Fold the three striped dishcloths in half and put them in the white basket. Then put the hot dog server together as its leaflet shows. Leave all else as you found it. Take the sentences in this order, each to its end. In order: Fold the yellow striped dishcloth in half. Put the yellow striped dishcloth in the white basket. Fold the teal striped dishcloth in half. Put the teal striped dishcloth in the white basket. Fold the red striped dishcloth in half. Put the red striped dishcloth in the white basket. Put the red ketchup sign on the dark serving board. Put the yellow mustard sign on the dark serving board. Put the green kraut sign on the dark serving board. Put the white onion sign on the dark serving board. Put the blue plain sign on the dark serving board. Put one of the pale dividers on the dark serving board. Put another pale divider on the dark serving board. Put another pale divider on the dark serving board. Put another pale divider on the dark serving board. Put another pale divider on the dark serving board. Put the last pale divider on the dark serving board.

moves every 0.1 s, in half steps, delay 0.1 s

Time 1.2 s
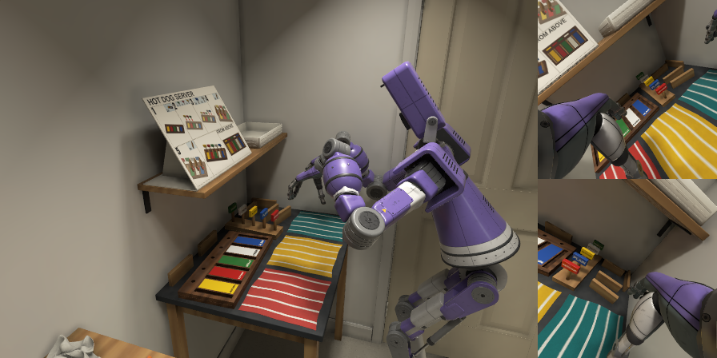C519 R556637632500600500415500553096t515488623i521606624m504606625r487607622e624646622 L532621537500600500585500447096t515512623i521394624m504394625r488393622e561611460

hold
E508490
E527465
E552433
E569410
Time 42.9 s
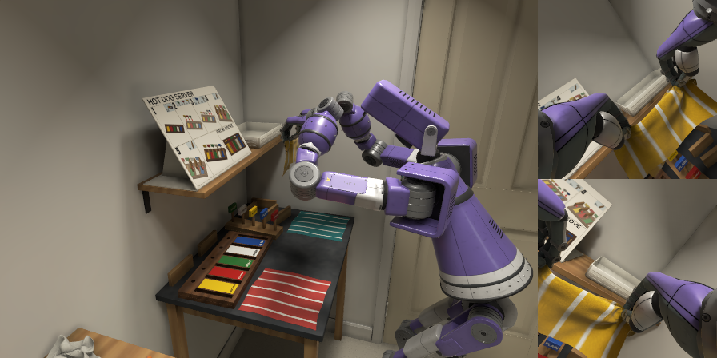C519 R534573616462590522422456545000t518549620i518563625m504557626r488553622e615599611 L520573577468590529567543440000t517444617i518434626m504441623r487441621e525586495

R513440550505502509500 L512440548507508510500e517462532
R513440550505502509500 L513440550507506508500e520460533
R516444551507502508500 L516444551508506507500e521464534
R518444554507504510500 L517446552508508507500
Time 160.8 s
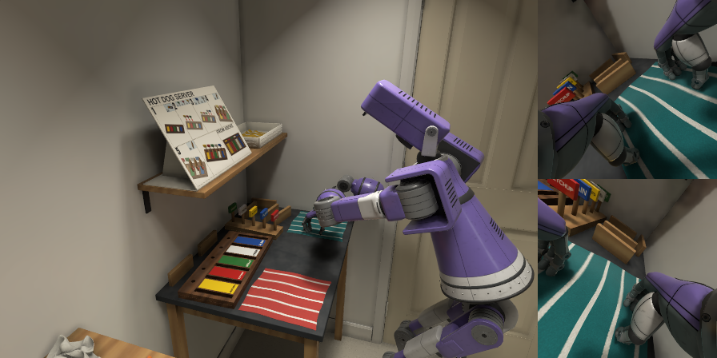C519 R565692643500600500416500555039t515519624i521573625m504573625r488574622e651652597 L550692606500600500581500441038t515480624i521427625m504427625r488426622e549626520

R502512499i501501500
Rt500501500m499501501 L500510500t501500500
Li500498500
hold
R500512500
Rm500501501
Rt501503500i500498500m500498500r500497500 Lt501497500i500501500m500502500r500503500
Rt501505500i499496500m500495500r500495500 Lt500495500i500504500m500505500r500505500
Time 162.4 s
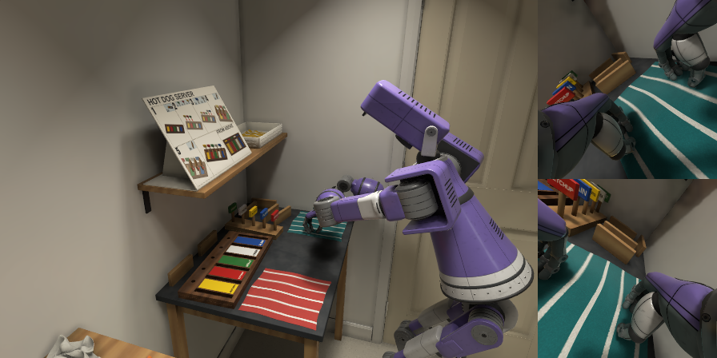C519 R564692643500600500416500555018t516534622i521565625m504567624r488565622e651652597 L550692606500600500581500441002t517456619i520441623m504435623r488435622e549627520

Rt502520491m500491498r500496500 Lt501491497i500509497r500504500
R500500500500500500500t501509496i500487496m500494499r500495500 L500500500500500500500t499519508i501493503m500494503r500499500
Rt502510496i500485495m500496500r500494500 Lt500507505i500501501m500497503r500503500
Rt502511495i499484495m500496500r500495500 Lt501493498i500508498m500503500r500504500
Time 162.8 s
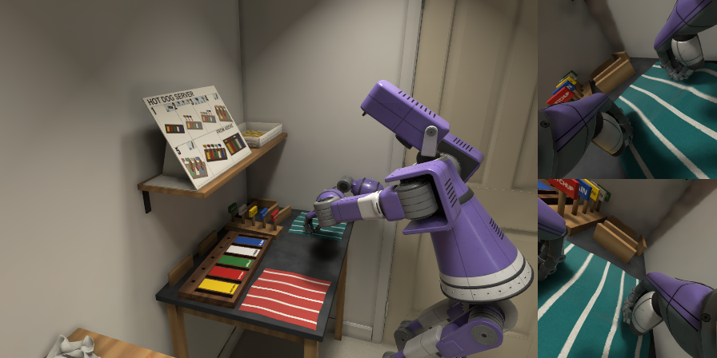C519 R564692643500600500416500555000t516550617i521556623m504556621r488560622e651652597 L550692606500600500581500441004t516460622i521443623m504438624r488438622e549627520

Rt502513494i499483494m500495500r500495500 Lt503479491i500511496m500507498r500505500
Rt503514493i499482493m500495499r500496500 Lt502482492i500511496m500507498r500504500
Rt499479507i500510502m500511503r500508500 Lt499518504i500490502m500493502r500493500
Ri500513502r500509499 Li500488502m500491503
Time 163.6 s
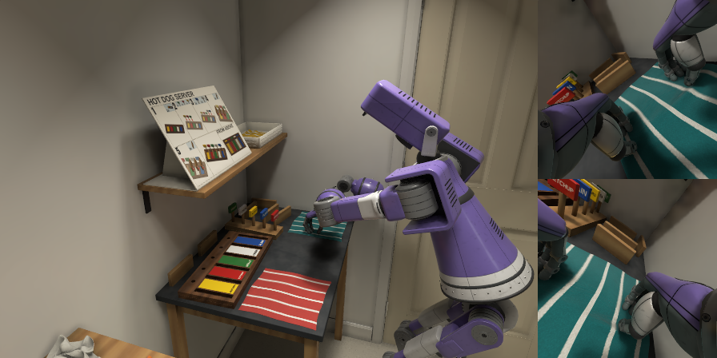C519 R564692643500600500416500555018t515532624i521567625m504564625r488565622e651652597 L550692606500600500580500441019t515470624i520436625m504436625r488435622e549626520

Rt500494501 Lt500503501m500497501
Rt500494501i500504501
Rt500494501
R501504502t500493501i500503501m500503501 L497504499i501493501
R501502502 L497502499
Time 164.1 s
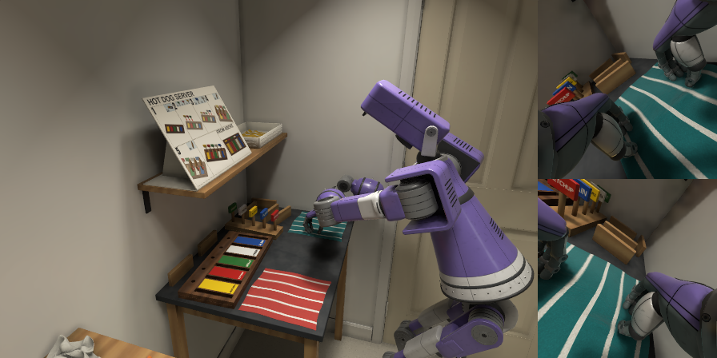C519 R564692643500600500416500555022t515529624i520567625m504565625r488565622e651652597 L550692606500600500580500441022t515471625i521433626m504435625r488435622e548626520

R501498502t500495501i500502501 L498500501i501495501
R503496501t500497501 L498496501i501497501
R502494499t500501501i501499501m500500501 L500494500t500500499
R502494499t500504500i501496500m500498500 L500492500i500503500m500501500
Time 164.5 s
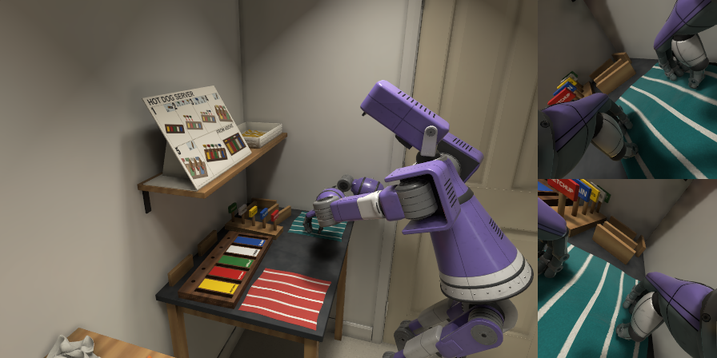C519 R565691643500600500416500555029t515524625i520569626m504567626r488565622e651652597 L550691606500600500581500441026t515473625i522429627m504434626r488435622e548626520

R500494500499500498500i500496499 L500494500t500499500i499506499
R500496500m500499499 L500496500
Lm500501499
hold
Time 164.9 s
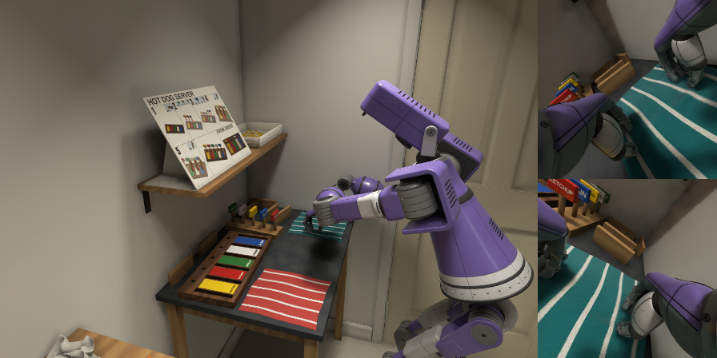C519 R565690643501600500416501555022t515528625i521565625m504565625r488565622e651652597 L550690606500600500581500441022t515472625i521434626m504435626r488435622e548626520

hold
R500500500t500497500i500503500m500503500r500503500 Lt500503500i500497500m500497501r500497500
Rt500492500i500508500m500509500r500509500 Lt500508500i500492500m500491501r500491500
Rt500489500i500511500m500511500r500511500 Lt500511500i500489500m500489500r500489500
R500498500501500502500
hold
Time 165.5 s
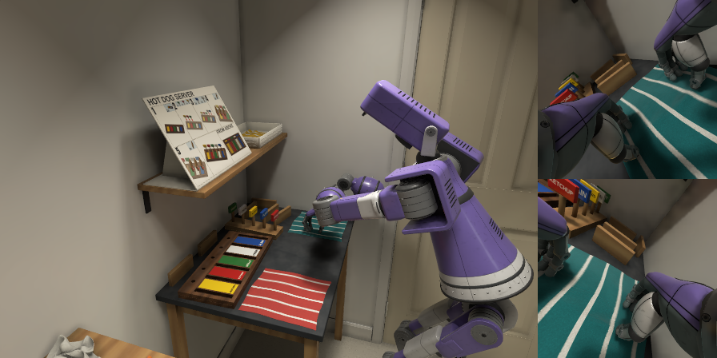C519 R565690643501600500416501555040t515520625i521574625m504575625r487575622e651652597 L550690606500600500581500441040t515480625i521426626m504426625r488425622e548626520

hold
L500498500
hold
hold
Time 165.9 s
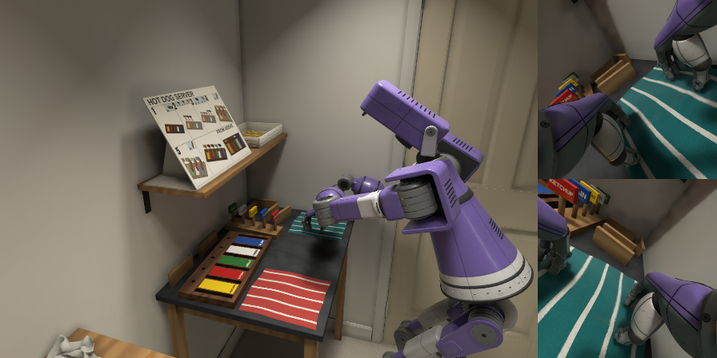C519 R565690643500600500416500555045t515517625i521577625m504577625r487577622e651652597 L550690606500600500581500441044t515483625i521423626m504424625r488423622e548626520

hold
R500502500 L500504500
R500504500 L500506500
R500506500 L500506500
R500508500 L500508500
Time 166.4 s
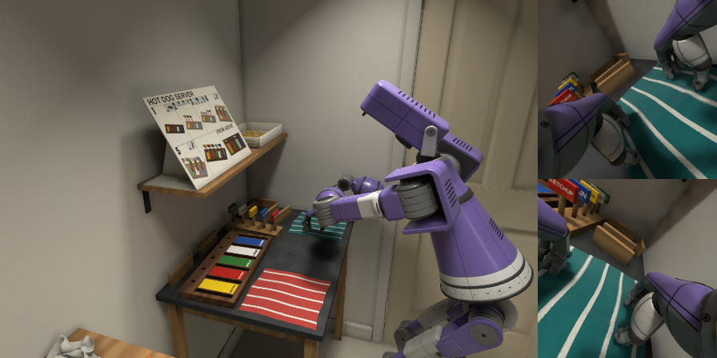C519 R565690643500600500416500555045t515517625i521577625m504577625r487577622e651652597 L550691606500600500581500441044t515483625i521423626m504424625r488423622e548626520

hold
R500504500499500498500 L500506500500498500500
hold
R500502500
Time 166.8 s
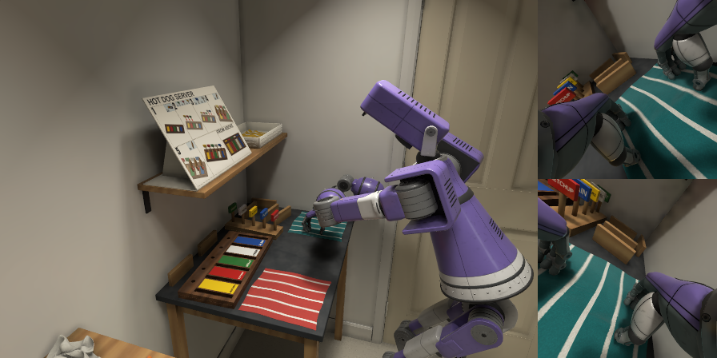C519 R565691643501600500416501555045t515517625i521577625m504577625r487577622e651652597 L550692606500600500581500441044t515483625i521423626m504424625r488423622e549627520

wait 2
R500502500
R500504500 L500504500i500500499
R500506500 L500506500
R500508500 L502508499
R500510500 Lm500499500
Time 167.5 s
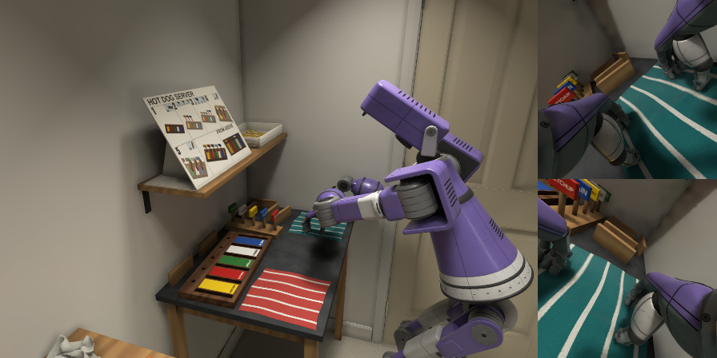C519 R565692643500600500416500555045t515517625i521576625m504576625r487577622e651652597 L550692606500600500581500441044t515483625i521423625m504424625r488423622e549627520

Rt500500499 L500508500
Li500500501
R500508500
Ri501501500m500501501 Lt501501500m500500501
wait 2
Rt500501501m500502501
Ri500501501 Lt501500499m500499500
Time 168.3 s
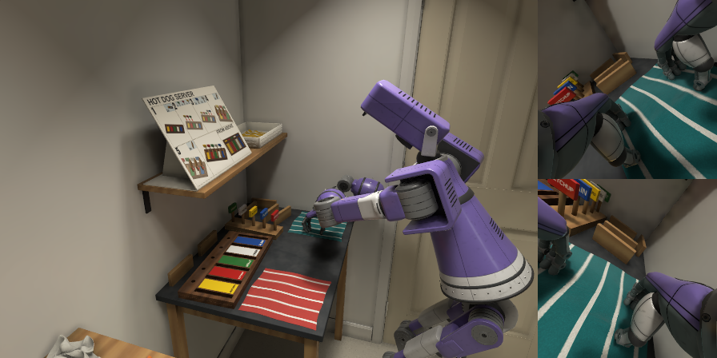C519 R565692643500600500416500555045t515517625i521576626m504576625r487577622e651652597 L550692606500600500581500441044t515483624i521424626m504424625r488423622e549627520

hold
Li501499500
hold
L500506500500500500500t500500501
hold
Rm500502501 L500508500
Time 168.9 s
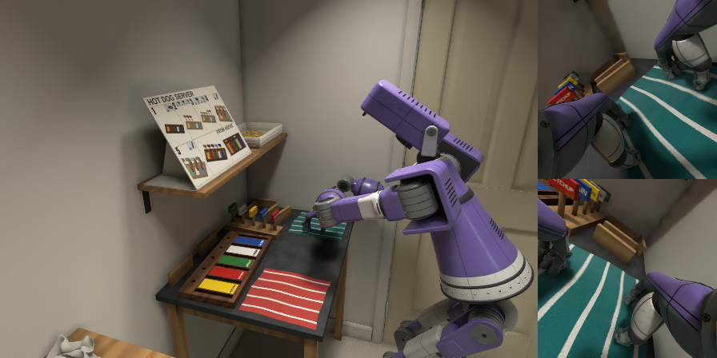C519 R565692643500600500416500555045t515517625i521576626m504576625r487577622e651652597 L550692606499600501581501441045t515483624i521423625m504423625r488423622e549627520

hold
Rt500501499m500503500
Ri500502499
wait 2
Rt500504501i500496501m500496501r500494500 Lt500495500i500505500m500505500r500506500
R500508500
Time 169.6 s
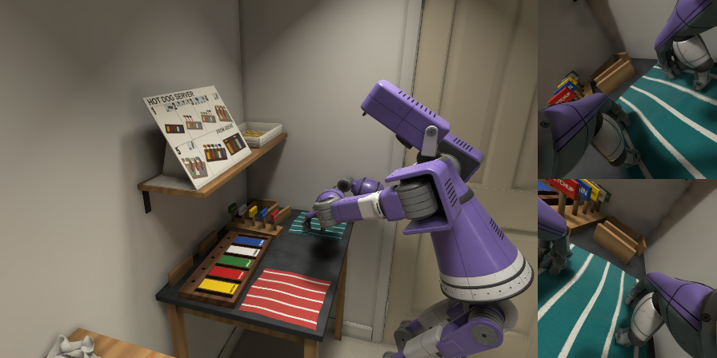C519 R565692643500600500416500555045t515517624i521577625m504577625r487577622e651652597 L550692606500600501581501441044t515483624i522423625m504423625r488423622e549627520

Rt500505500i500496500m500496500r500494500 L500508500i499506500m500505500r500506500
Rt500506500i500493500m500494500r500494500 L499506498t500498500i499506500m500505500r500506500
Rt500507500r500494500 Lt500499500i500506500m500505500r500506500
Rt500502500i500494500m500499500r500494500 L499508498i500507500m500505500r500506500
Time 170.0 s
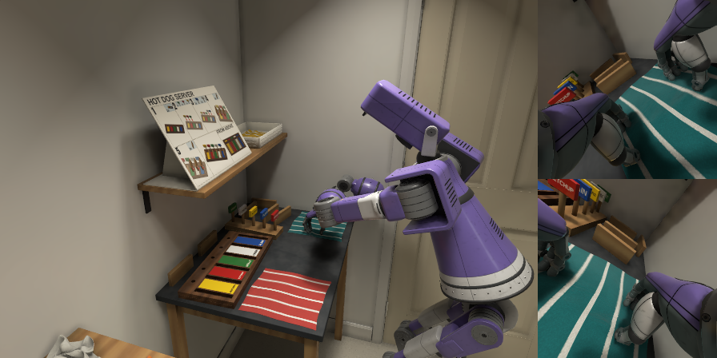C519 R565692643500600500416500555040t515519625i521572626m504575626r487568622e651652597 L550692606500600501581501441039t515482625i521427626m504430625r488432622e549627520

Rt500500499i500493499r500494500 Li500508499m500505500r500506500
Ri500492499r500494500 Li500504499m500505500r500506500
R502508499t500504499i500496499m500499499r500501500 Lm500505500r500506500
R504508498t501509499i500494499m500498499 Lt500499500m500505500r500506500
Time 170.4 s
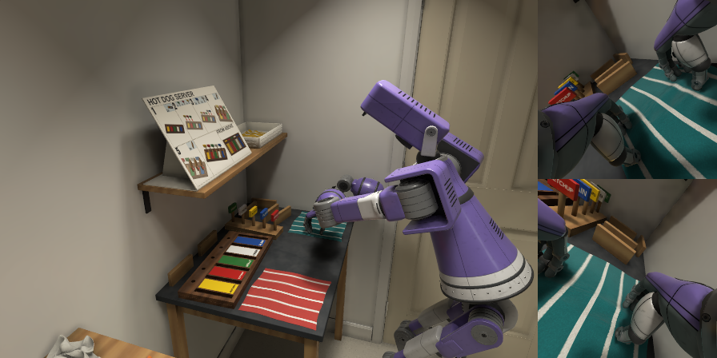C519 R564692643500600500416500555037t515520624i521570626m504574626r487561622e651652597 L550692606500600501581501441034t515482625i521431626m504436625r488439622e549627520

R504510498t501512498i500492498m500497499 Lm500506500r500506499
Lm500503500r500506499
R504510498499500498500t500506499m500497500 Lt500492499i500503500m500502499r500496500
Ri499492499r500499500 Lt500487498i500506499m500503498r500495500
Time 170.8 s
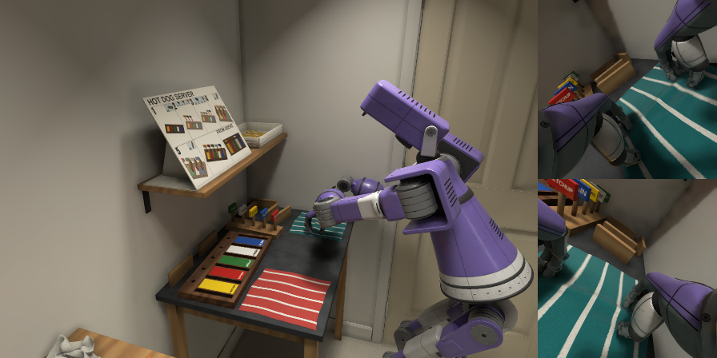C519 R564692643500600500416499555023t516531622i521568625m504571624r487564622e651652597 L550692606499600501581501441033t515483625i521432625m504438626r487447621e549627520

Rt500502500m500498500 Lt501485498i500506499m500504499
Rt500502500i500492499m500498500r500498500 L497506499i500505499m500504499r500499500
Rt500503500i500492498m500498500r500498500 Lt501488498r500501500
Ri500492498m500498500r500498500 Lt500491498i500503499m500503499r500503500
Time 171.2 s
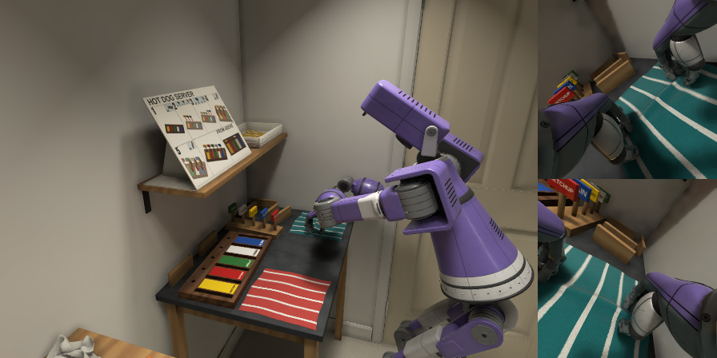C519 R564692643499600500416499555018t516534622i521566626m504568625r487563622e651652597 L551692606500600500581500441019t515474624i521438624m504442624r487441621e549627520

R504510498t500502500i500492498m500498500r500498500
Rt500502500m500498500r500498500 L498506501t500495499i499503500m500502500
R504510498i500493499m500498500r500498500 Lr500501500
Rt500502500i499493499m500498500 L499506498t500497500m500502500r500501500
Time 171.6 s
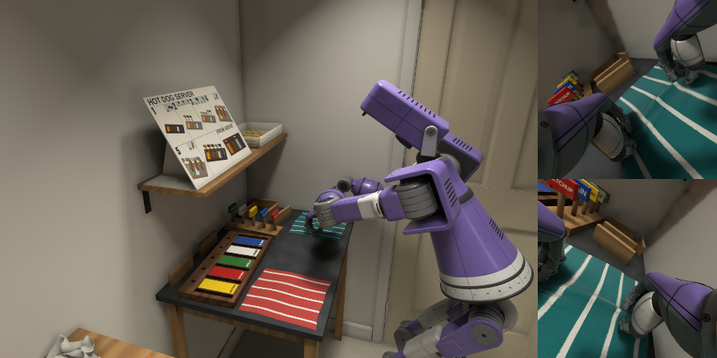C519 R564692643499600500416499555013t516537622i521563625m504566624r487561622e651652597 L550692606500600501581501441010t516467622i521440624m504444624r487444621e549627520

Rm500498500r500498500 Lt500497500i500503500m500502500r500502500
R505512497t500502499i499493498m500498500r500498500 L501508497t500497500m500503500r500503500
R505512497t500502499i500492498m500498500r500498500 Li500504499
Lt500497500i500504499m500502500r500502500
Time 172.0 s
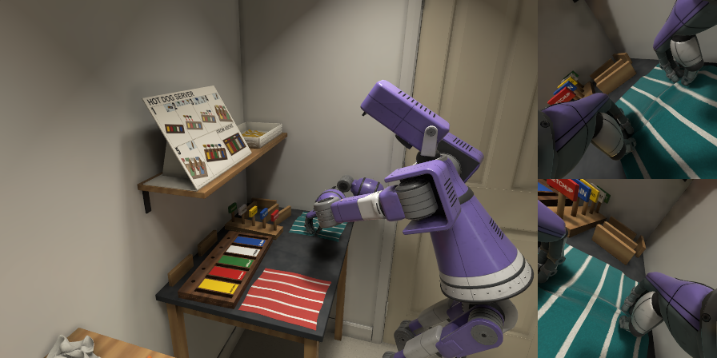C519 R564692643499600500416499555008t516539622i521561625m504563625r487558622e651652597 L550692606499600501581501441004t516463622i521442625m504447624r487447622e549627520

R505510497 Li500505499m500502500r500502500
R500500500500500500500t499496503i500501500m500497501r500494500 L500500500500500500500t500498500m500502500r500502500
Rm500497501 Lt500498500i500505499m500502500r500502500
Rt499498502m500496500r500494499 Lt500497499i500504499m500502500r500502500
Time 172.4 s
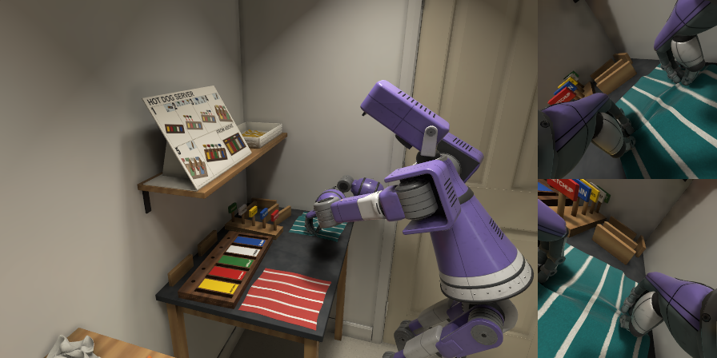C519 R564692643499600500416499555006t516539622i521558625m504562625r487556622e651652596 L550692606499600501581501441000t516461622i521444624m504449624r487449622e549627520

Rt499503501m500494500r500494499 Li500503499m500502500r500502500
Rt500504500 Lr500502500
Rt500505500m500495500 Lt500497499i499503499m500502499
Rt500507500m500494500
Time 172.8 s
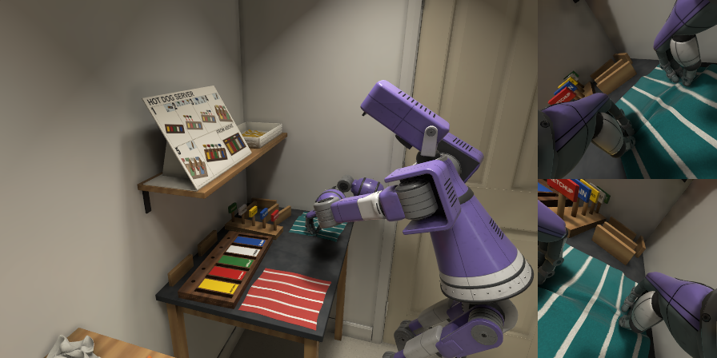C519 R564692643499600501416499555006t515538625i521561625m504556626r487548621e651652596 L550692606499600501581501441000t516461622i521446624m504451624r487451622e549627520

R498504501m500494500 L500504500
R499506503t500507499m500494500 L500506500
Rt500506498i500498500m500499499r500503500 L501508502
Rt500513496i500494499m500497498r500501500
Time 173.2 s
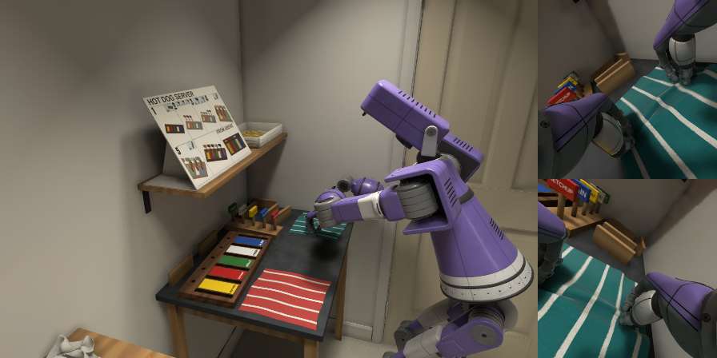C519 R564691643499600500416499555000t516540626i521561625m504549626r487547621e651652597 L550692606499600501581502441000t516461622i520447624m504451624r487452622e549627520

Rt500516495i500492498m500496498 L500508500
R498506501
hold
Rt501513496i499493498r500499500
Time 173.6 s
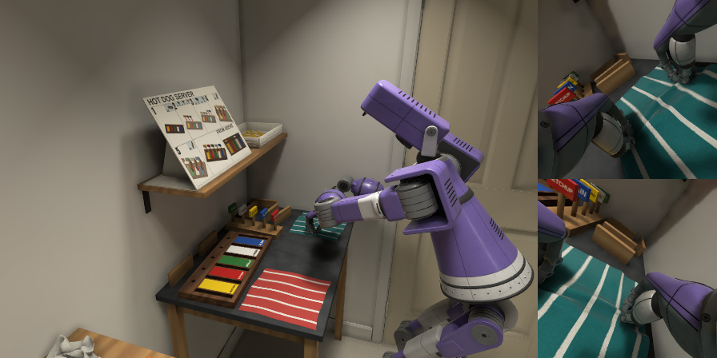C519 R564692643499600501416499555000t515545625i521559625m503547625r487548621e651652597 L550692606499600501581502441000t516461622i520447624m504451624r487452622e549627520

Rt501515495i499492498m501497499 Lt500494498i500504499m501502499
Rt502522491i499488496m501495497 Lt501488496i500507498m501504499
Rt502523490m501494497 L500506500t501487495i500508497
R500508500i499488495
Rt502521491 Lt501486495i499508497m500505498r500501500
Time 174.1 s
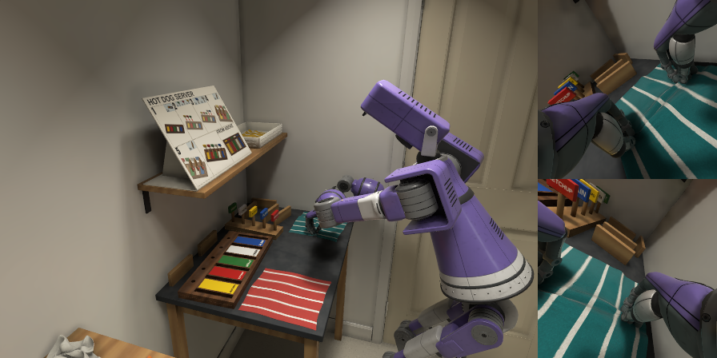C519 R564692643499600501416499555000t515547624i521559626m504547625r487547621e651652597 L550692606499600501581502441000t516461622i521447624m505452624r487452622e549627520

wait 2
L500506500t501485495i500509497
Lm500505498
hold
Lt501484494i499510496m501506497
Li499511496
hold
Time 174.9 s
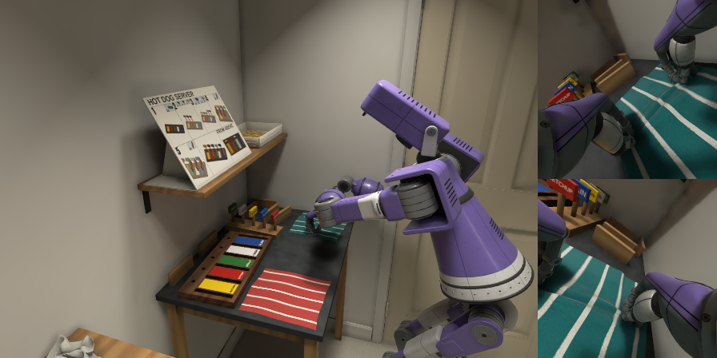C519 R564692643499600501416498555000t515548624i521559626m504547625r487547621e651652596 L550692606499600501581502441000t516461623i520447625m505452625r487453622e549627520

hold
R500504500 L500504500m500506498
R500500500 L500500500
R498494501 L500494500m500506497
R499490498 L500488500m500506497
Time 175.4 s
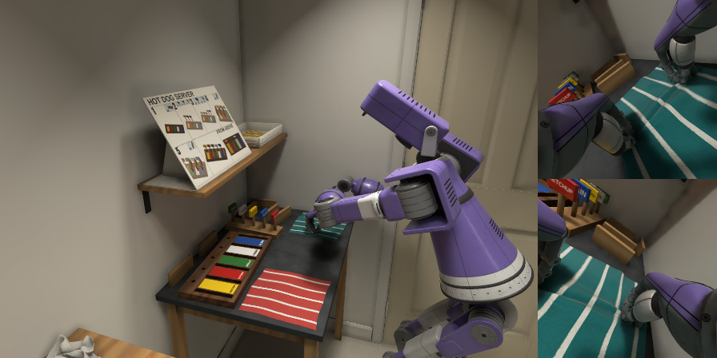C519 R564691643499600500416499555000t515548624i521559626m504547625r487547621e651652597 L550691606499600501581501441000t516461623i520448625m504453625r487453622e549627520

R499484498 L500484500t501483494i500511496
R500482500 L500482500t501483493m501506497
R500484500499500498500 L500484500497500499500t501483493
R500488500 L500488500t501482493
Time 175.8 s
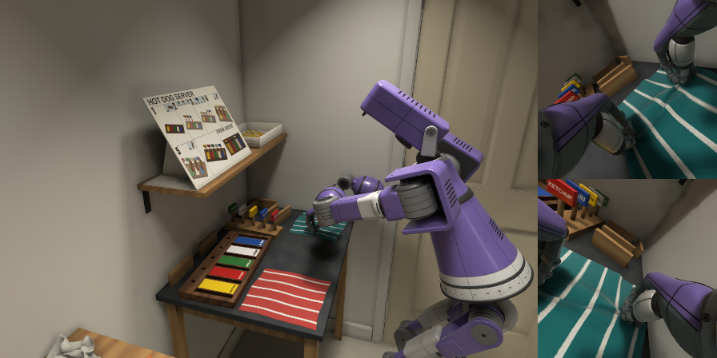C519 R564688643500600500416499555000t515548624i521559626m504547625r487547621e651651598 L550688606499600500581501441000t516461623i522448625m504454625r487453622e548626520

R500492500 L500492500i498511495
R500494500 L500494500
Li498512495
hold
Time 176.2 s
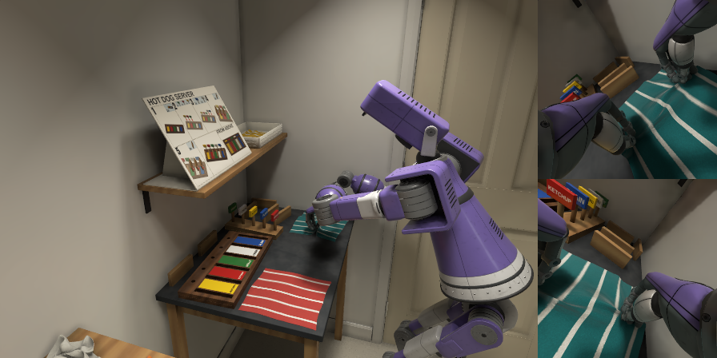C519 R564686643500600500416500555000t515548624i521559626m504547625r487547621e651651598 L550686606499600500581500441000t516460624i522448626m504454625r487453622e547625520

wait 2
R500502500t502516493i499489496m501498498r500502501
Rt501500499i499498499m500509501r499510501
R502504499t501486500i500508500m500517502r499521502
R502504499t500477501i500511500m500518501r499524501
R500504500t499475500i500511500m500514499r501514499
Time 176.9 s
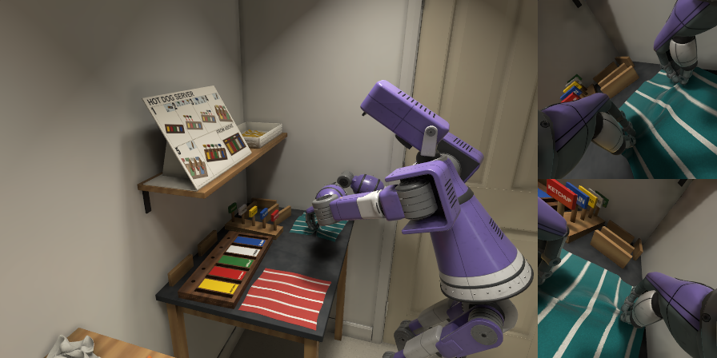C519 R564687643500600500416500555012t516537624i521566625m504562626r486567623e651651598 L550686606499600500581500441000t516460624i522448626m504454625r487453622e547625520

Rt499485500i500505500m500509499
Rt500494500
Rt500499500
hold
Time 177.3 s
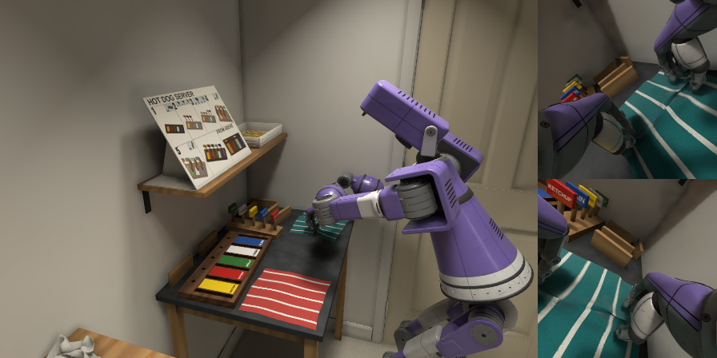C519 R564687643500600500416500555033t515523624i521571625m504571625r487572622e651651598 L550686606499600500581500441000t516460624i522448626m504454625r487453622e548625520

hold
R504500498
R507500496
R512500496
R512498496
R512496496501500502500
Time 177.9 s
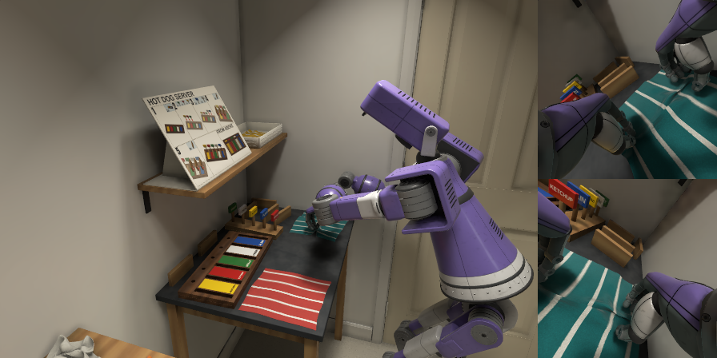C519 R566687642500600500416500555033t515523624i521571625m504571625r487572622e653652598 L550686606499600500581500441000t516460624i522448626m504454625r487453622e548625520

R512498496
R510500497
R506500499
R504498498
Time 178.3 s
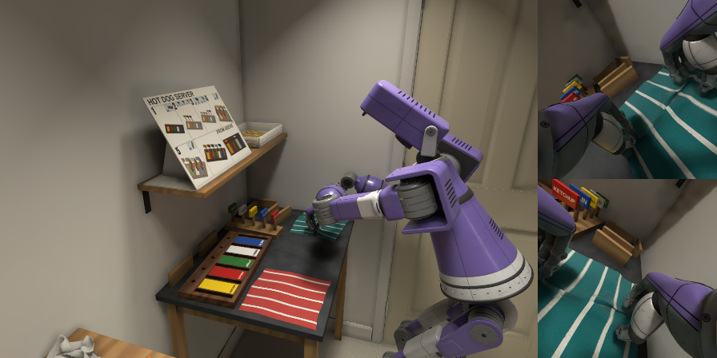C519 R568687642499600501416499555033t515523624i521571625m504571625r487572622e656652597 L550686606499600500581500441000t516460624i522448626m504454625r487453622e548625520

hold
hold
R500502500
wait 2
Lt501485494i498509496m501503498r500498500
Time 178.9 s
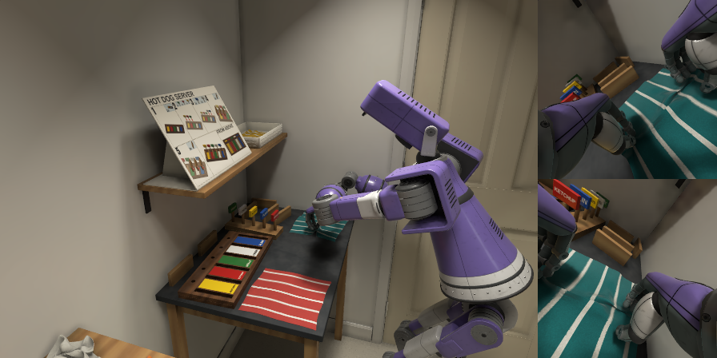C519 R568686641499600501416499555033t515523624i521571625m504571625r487572622e656652597 L550686606499600500581500441000t516460624i522448626m504454625r487453622e548625520

Lt500497498i499499499m500493500r500491501
L500502500t499510500i499487500m500485500r499479502
Lt498515501i500485500m500482500r500484500
L499504498t499515502i500487500m500485500r501492499
Lt500507501i500494500r501495499
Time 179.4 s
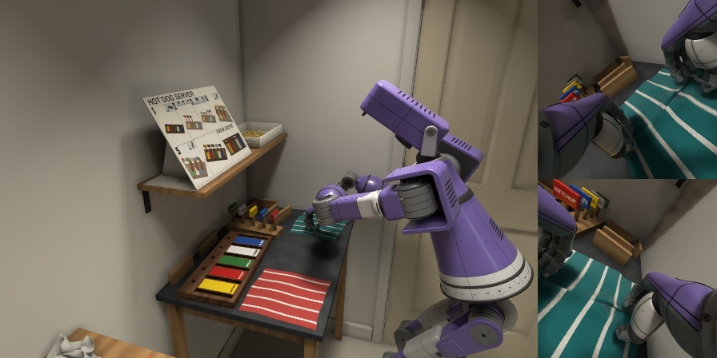C519 R568686641499600501416499555033t515523624i521571625m504571625r487572622e656652597 L550687606499600500581500441019t515470624i521435625m504438625r487435622e548625520

hold
hold
hold
hold
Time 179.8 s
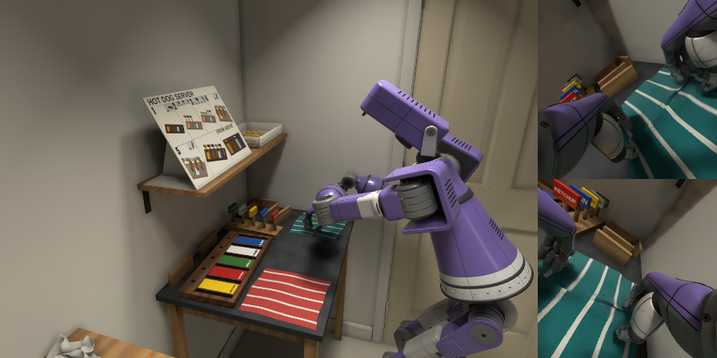C519 R568686641499600501416499555033t515523624i521571625m504571625r487572622e656652597 L550687606500600500581500441028t515475624i521432625m504432625r488431622e547625520

R498502501500498500500t500497500i500503500m500503500r500502500 L500502500502498499500t500503500i500498500m500497501r500498500
R498506501 L502504499502496499500t500505500i500495500m500494501r500495500
R496508502500498500500t500498500i500502500r500502500 L502508499500494500500m500495500
R495512503499496498500 L504510500500492500500
R495514503499496498500 L504512500500490500500
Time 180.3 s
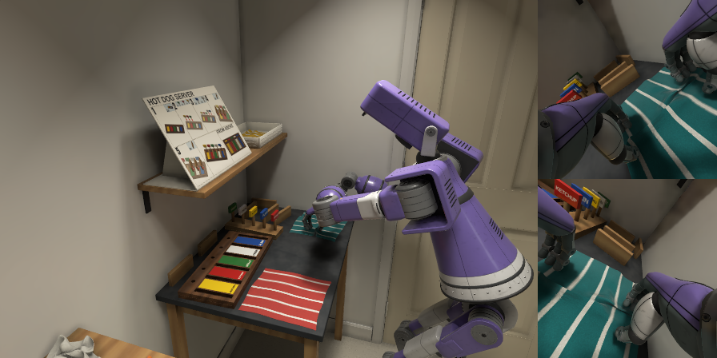C519 R568687642499600501416499554038t515520624i521574625m504573625r487574622e655652597 L550688606500600501583501444036t515479624i521427625m504427626r488427622e548626520

R494512501500496500500 L504512498500490500500
R494512501500496500500 L504512498500490500500
R495510503500496500500 L502510499500492500500
R496508502 L502508499500494500500
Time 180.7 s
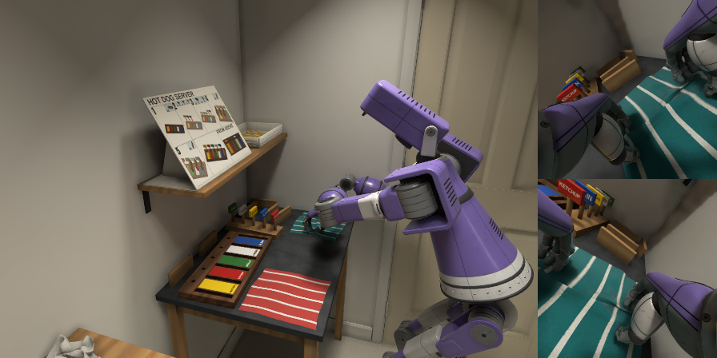C519 R566690642500600500414500551039t515520624i521574625m504574625r488574621e654652597 L551691606500600501587500451038t515479624i521427625m504427625r488426622e551628522

R498506501 L502504499500496500500
hold
hold
L500502500
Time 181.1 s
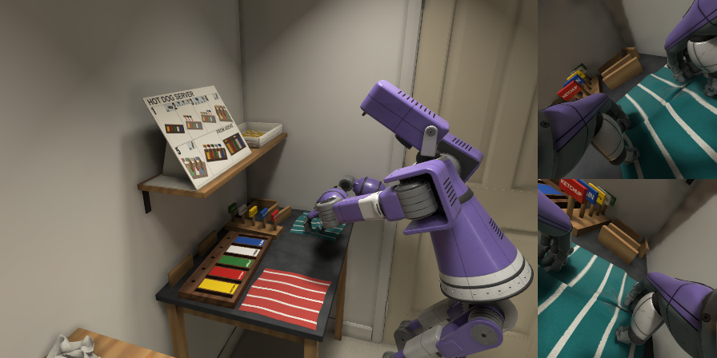C519 R566691642500600500414500550039t515520624i521574625m504574625r487574622e653652597 L551691606500600501588500453038t515479624i521427625m504427625r488426622e552628522

R500504500 L500504500
R500506500 L500506500
R500508500 L500508500
R500510500 L500510500
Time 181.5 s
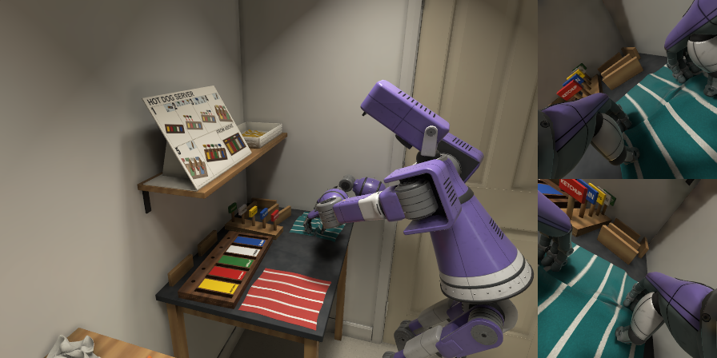C519 R566692642499600500414499550039t515520624i521573625m504573625r487574622e653652597 L551692606500600501588501453038t515480624i521427625m504427625r488426622e552629522

Lt500501500
hold
L500508500
R502512499 Lm501500501
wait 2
R500510500t501494501i500507500m500507501r500506500 Lt500507500i500493500m500493500r500494500
Rt501486501i500515500m500515501r500512500 Lt500515500i500485500m500485500r500488500
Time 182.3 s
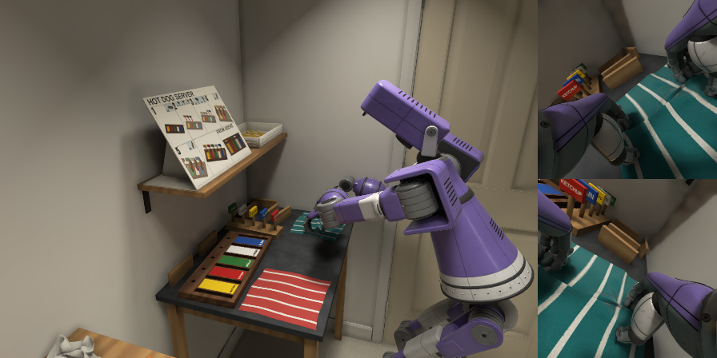C519 R566692642500600500414499550040t515520624i521574625m504574625r487575622e653652597 L551692606500600501588501453039t515480624i521426625m504426625r488424622e552629522

Rt501481500i500519499m500519500r500513500 Lt500523500i500478500m501477500r500485500
R502510499499500498500t501480499m500517499r500508500 Lt500528498i500474498m501473499r500485500
Rt501480499i500502500m501511499 Lt500526497i500480497m500477498
Rt500484499i500497501 Lt500521496i500497499m500485498
